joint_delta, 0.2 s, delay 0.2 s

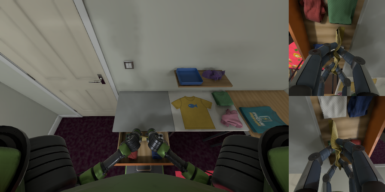R joints -50 -28 115 -32 -57 -117, 283 -38 886, 3 14 -99, -100 -1 -4, 0, tips 0 -6 147, 12 6 148, -12 6 148. L joints -50 -28 116 -33 -57 -115, 283 41 886, 4 -14 -99, 100 2 3, 0, tips 0 6 147, 12 -7 148, -12 -5 148. Torso joints 765. Base. Head 0 55. Camera 103 0 1760, 57 0 -82, 0 -100 0

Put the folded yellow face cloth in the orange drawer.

R393474458431493650500t500516492i500487494m500487494 L389474459433489651500t500482491i500514493m500513494 B500500500
